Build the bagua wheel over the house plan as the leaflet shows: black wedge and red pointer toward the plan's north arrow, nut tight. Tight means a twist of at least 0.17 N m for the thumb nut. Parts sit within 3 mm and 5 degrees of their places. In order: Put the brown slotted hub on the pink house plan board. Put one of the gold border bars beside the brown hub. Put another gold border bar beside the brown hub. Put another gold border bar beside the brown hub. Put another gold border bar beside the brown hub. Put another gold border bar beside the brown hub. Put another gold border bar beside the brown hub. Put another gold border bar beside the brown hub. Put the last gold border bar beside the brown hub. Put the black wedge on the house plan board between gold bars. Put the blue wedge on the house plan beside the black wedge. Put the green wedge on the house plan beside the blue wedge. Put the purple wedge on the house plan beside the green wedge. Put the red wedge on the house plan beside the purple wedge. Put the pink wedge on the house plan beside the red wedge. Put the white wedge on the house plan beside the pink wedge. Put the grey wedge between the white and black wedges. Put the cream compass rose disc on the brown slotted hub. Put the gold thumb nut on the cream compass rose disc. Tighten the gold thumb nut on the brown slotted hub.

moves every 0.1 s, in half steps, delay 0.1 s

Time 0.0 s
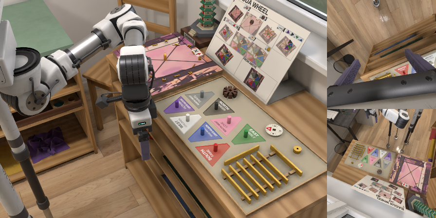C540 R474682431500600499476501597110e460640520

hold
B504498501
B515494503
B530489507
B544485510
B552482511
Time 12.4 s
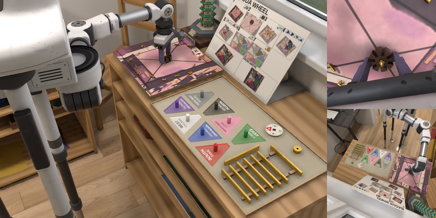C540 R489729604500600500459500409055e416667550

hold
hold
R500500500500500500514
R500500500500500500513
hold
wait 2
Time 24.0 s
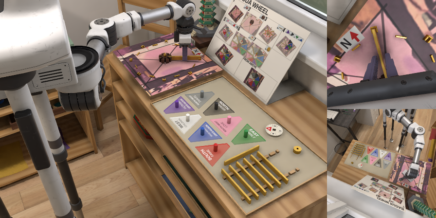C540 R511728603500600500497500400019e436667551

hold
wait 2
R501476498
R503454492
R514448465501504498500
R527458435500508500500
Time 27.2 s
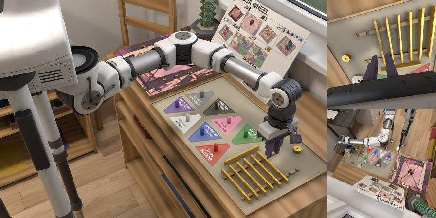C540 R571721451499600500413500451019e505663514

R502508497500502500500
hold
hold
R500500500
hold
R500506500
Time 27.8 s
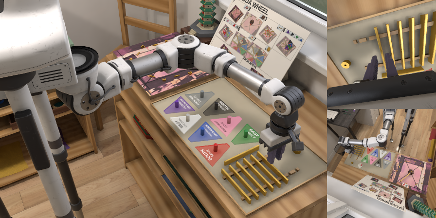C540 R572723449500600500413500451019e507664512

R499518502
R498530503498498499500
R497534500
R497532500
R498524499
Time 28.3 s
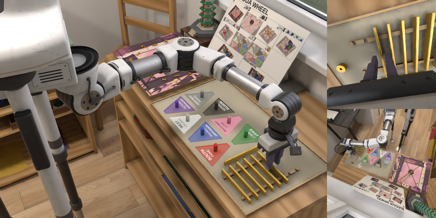C540 R571729449500600499413500450019e506667513

R500516500
hold
hold
R500498500501500498481
hold
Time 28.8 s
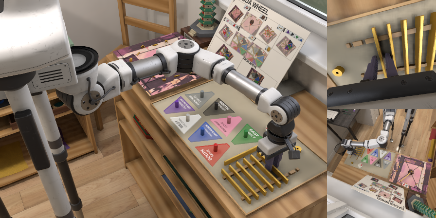C540 R571732449500600499413500450019e506668513

R500500500
hold
hold
hold
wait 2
R500474500
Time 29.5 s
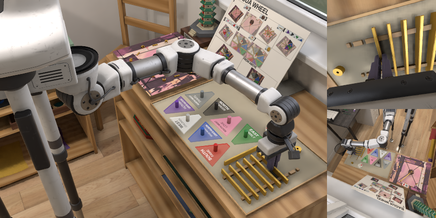C540 R571732449501600500413501450005e506668513

R499446504
R489426524
R475426552
R461446583499496502500e447480565
R447470608499494502500e427496578
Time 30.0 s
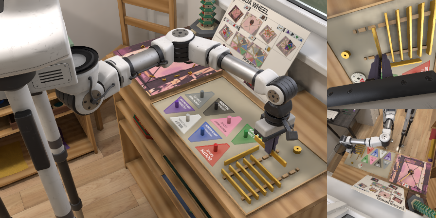C540 R568717457501600500413501450005e503661518

R441490619500494503500
R440498620502494501500
R439500622500494500500
R439500622500494500500
R439500622499494502500
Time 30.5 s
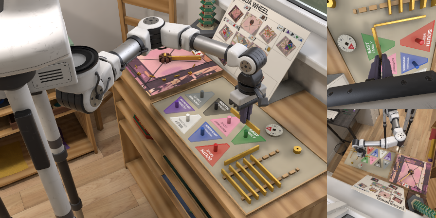C540 R553715488501600500416501445005e480660538

R440500620500492503500
R440500620502492501500e402504535
R440500620502492501500e406508526
R439500622500492500500
R439500622500492500500
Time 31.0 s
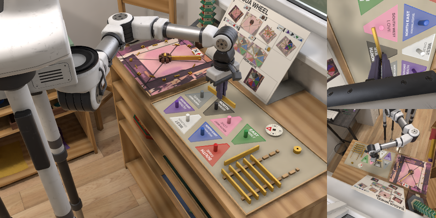C540 R536715524501600500421500439005e448661550

R439500622500494500500
R440500620500494503500
R440500620502492501500
R438502619500492500500
R437502621500494500500
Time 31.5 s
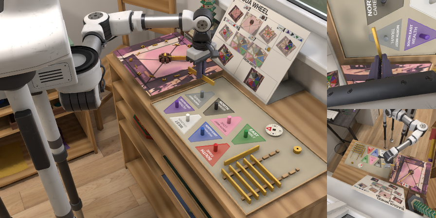C540 R522715553500600500424500435005e432661552

R440502620500494500500e462504501
R443504616e470506497
R448512604502496501500e481506498
R462524575
R479532544
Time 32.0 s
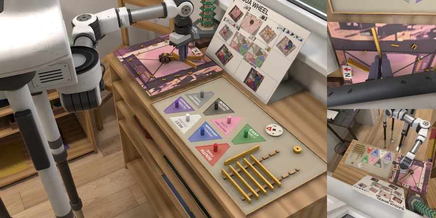C540 R507717583500600499427500431005e422662551

R492522517
R498508503
R500500500
hold
hold
R495504504
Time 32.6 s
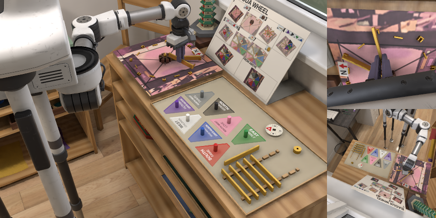C540 R505721587500600500427500431005e422664551

R489510507
R491514508
R498516503
R499516502
R499514502
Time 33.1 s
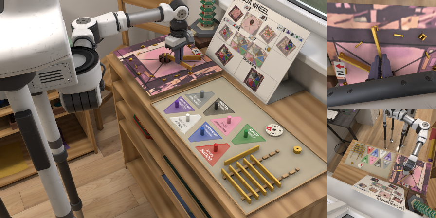C540 R504724588500600500427500431005e421665551

R499512502
R500512500
R500512500
R500512500
R500512500
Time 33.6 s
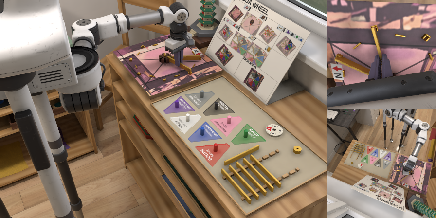C540 R503727589500600500427500431005e421667551

R501510498
hold
hold
R501488498
R502472497
R508462493
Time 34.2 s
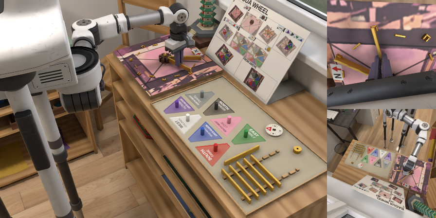C540 R504726588500600500427500431005e421667551

R511466489
R509480492
hold
hold
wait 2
R500502500503500502500
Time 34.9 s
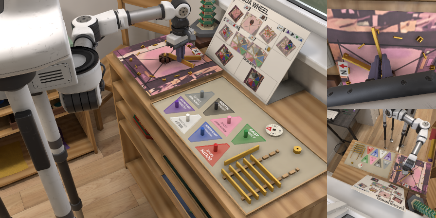C540 R505720587500600500427500431005e422663551

R499504502508500506500
hold
hold
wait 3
R497502500
hold
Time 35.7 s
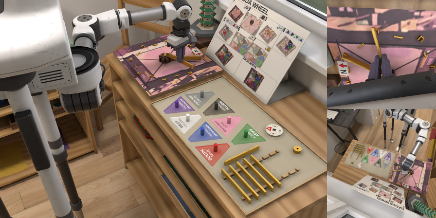C540 R505721587497600504427501431005e422663551

hold
hold
R496504505
R490508510
R491514508
R498514503
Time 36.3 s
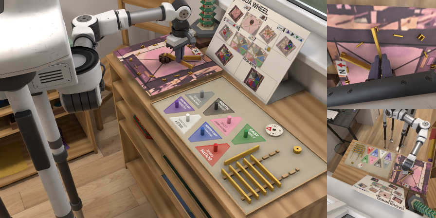C540 R504722588497600504427500431005e421663551

R499516502
R499514502
R499514502
R500512500
R500512500
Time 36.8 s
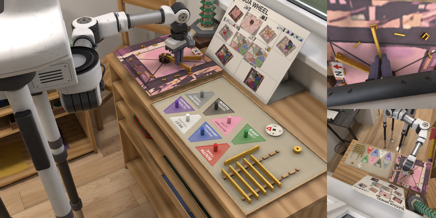C540 R503726589497600504427501431005e421665551

R500510500
R500508500
R501506498
hold
hold
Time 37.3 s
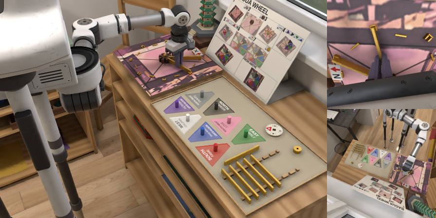C540 R503728589497600504427501431005e421666551

hold
R500502500498500499514
hold
hold
hold
hold
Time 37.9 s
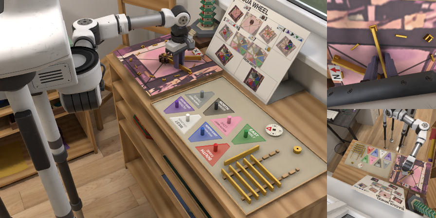C540 R503729589497600504427500431019e421666551

hold
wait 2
R501476498
R505452491
R517446465
R531458433500502500500e504484501
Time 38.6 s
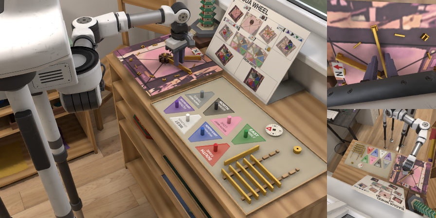C540 R504724588498600503427501431019e421664551

R545474403500504500500e512494501
R552488384500504500500e523498503
R557496377500506500500e533502503
R557500377498506499500
R557502377498506499500
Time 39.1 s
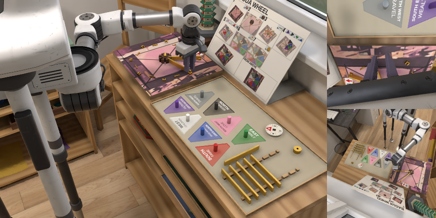C540 R515717562498600504425501434019e425661551

R555500376497506500500
R557498377497508500500
R557500377498508499500
R557500377498508499500e583508491
R557500377498506499500
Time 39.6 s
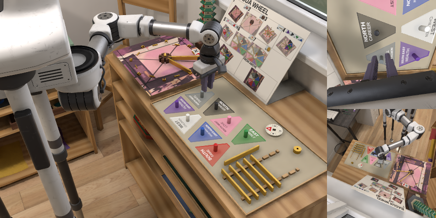C540 R529718529498600503421501439019e442661551

R557500377498506499500
R557500377498508499500
R556500376497508498500
R556500376497508498500
R557500377498506499500e599506450
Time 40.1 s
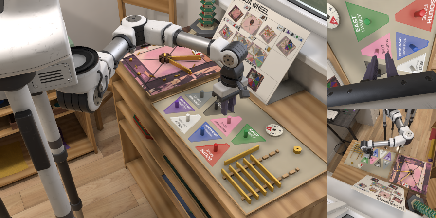C540 R545718493499600501417500444019e473662542

R557500377498506499500e603504438
R557500377498506499500e598502432
R556502379498506499500e594502424
R552506384498506499500e586502422
R546514394e573506422
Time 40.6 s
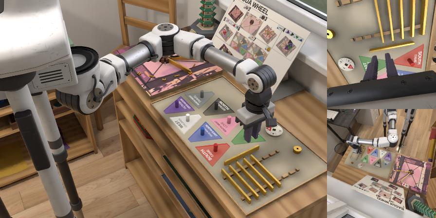C540 R558718463500600501414500449019e494662527

R533526424e551512441
R520532458e527516465
R508524483498502499500
hold
hold
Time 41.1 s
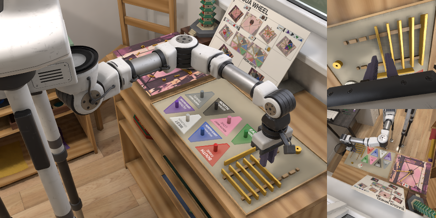C540 R565723446500600500413500450019e505665514

hold
R499512502
R499526502
R499534502
R500534500
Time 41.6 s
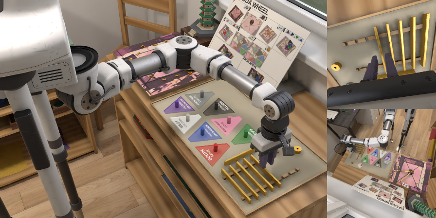C540 R565726446500600500413500451019e505666514

R500528500
R500520500
R500512500
R500504500
hold
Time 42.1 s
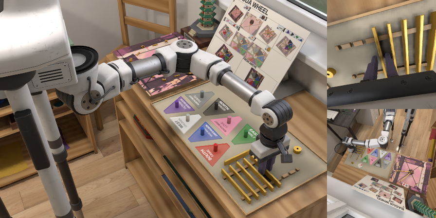C540 R565732446500600500413500451019e505669514

R500498500501500498481
hold
hold
hold
hold
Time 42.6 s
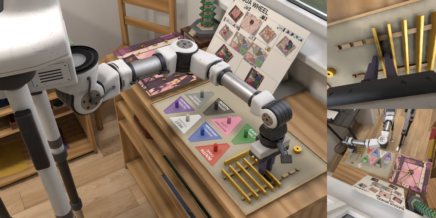C540 R565732446501600500413501451010e505669514

hold
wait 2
R500476500
R498450503
R490430520
R477428540499502502500
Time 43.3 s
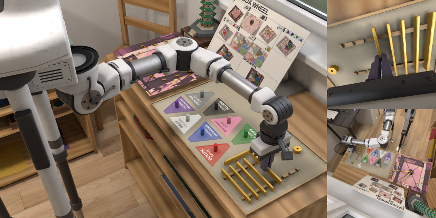C540 R565725447501600500413501451005e504665516

R459444569499506502500
R446468592500508500500e431488573
R438486606502510501500e414502578
R436496609500512503500
R436500609499512502500
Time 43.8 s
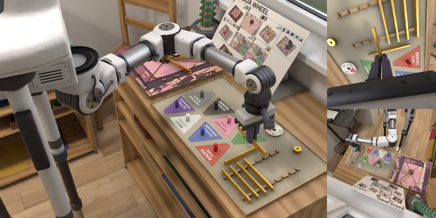C540 R554715466501600500410501456005e490662530

R434500611500514500500
R434500611502514501500
R434500608502514501500
R434500608500514503500e392508535
R436500609499516502500
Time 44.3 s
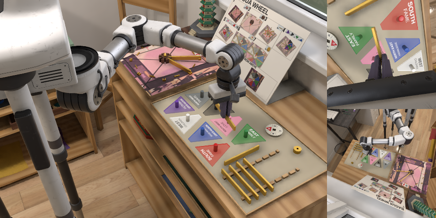C540 R537715495501600500406501467005e462662546

R436502609500516500500
R434502608500516500500
R436498609502514501500
R436498609502514501500e409500500
R436500609500516503500e412506495
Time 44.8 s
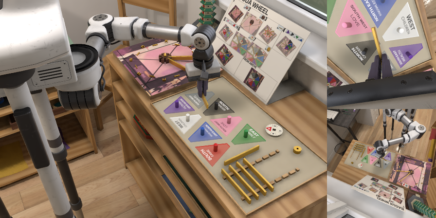C540 R521715524501600500402501481005e434663551

R434500608499516502500
R436498609500514500500
R434504608500512500500
R436500609502512501500
R436502609502512501500e451502488
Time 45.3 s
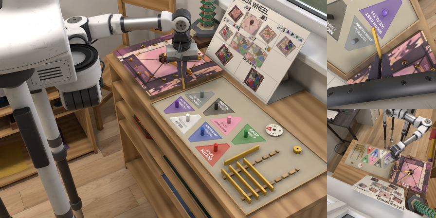C540 R504715553500600499400500494005e413663549

R438506603500510500500
R445514591500508500500
R463522565
R480530535
R492522514
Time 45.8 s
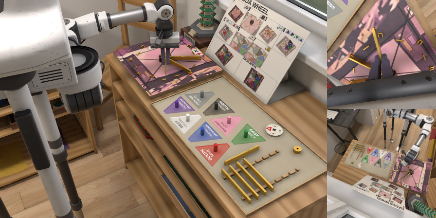C540 R489718578500600499400500502005e404664547

hold
hold
hold
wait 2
R499506507
R499512514500502500500
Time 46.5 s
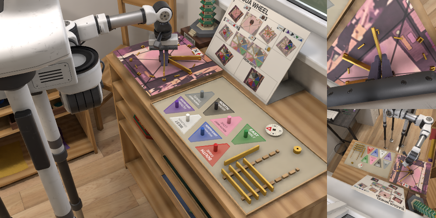C540 R488721580500600500400500502005e404665547

R500514513
R501514506
R500514503
R500516503
R502514501
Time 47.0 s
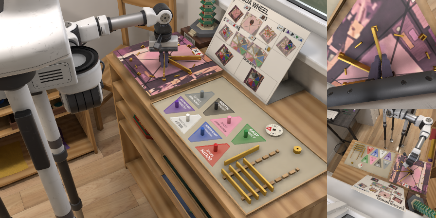C540 R488724583500600500400500503005e405667547

R500512500
R500510500
R500510500
R501510498
hold
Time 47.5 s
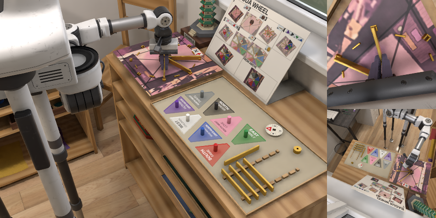C540 R489728583500600500400500503005e405669547

R498502499
hold
hold
R501502498500500500515
R501502498500500500514
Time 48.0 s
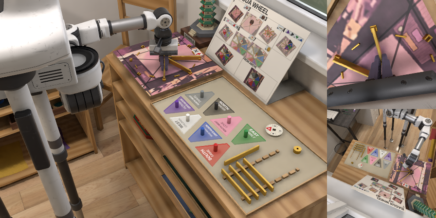C540 R488728583500600501400500503005e405669547

hold
hold
hold
hold
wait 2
R500474500
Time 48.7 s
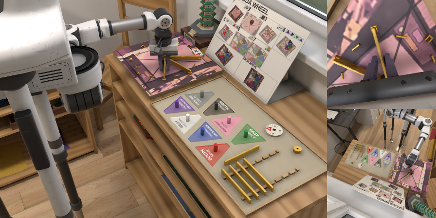C540 R489729583500600500400500503019e405669547

R503452492
R518446463500498500500
R535458431500494500500e512490504
R552474404500492500500
R561490388500490500500
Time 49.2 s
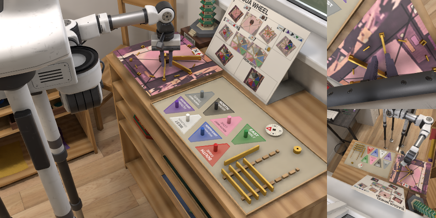C540 R492719575500600501400500501019e405665547

R562498381499488502500
R563500379499486502500
R565500381498486499500
R566500379498484499500
R564500378498484499500
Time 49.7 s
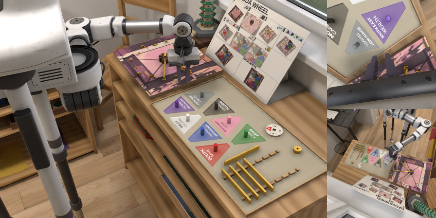C540 R508718544500600501401500490019e418664550

R563500379500484500500e595506505
R563498379500484500500
R563498379500484500500
R565500381500484497500
R565502381498484499500
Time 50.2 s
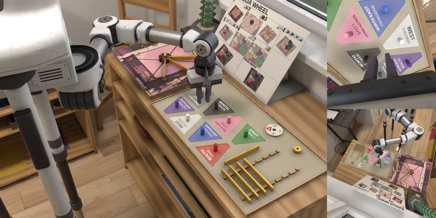C540 R524717511499600501403500475019e443664551

R563500379498484499500
R563500379500484500500e621504457
R564500378500484500500
R564500378498486499500
R563500379500486497500
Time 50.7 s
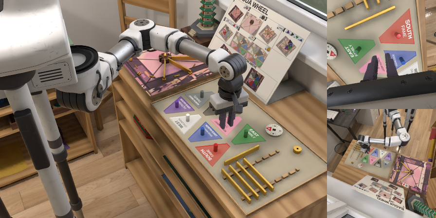C540 R541718479499600500408500461019e475664541

R563502382501488498500
R561506385500490500500
R555514396498492499500e581508418
R539526427498494499500e551520441
R522532459
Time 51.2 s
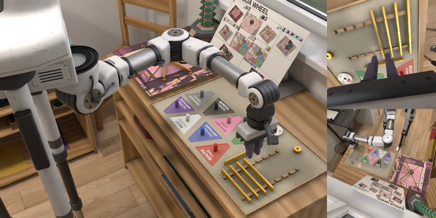C540 R556719448500600500412500452019e501664520

R509522485
hold
R502500501
hold
hold
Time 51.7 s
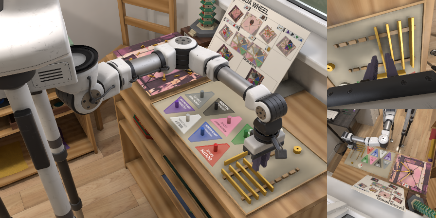C540 R559724442500600500413500451019e504667515

hold
R500512500
R499526502
R499534502
R499534502
R500528500
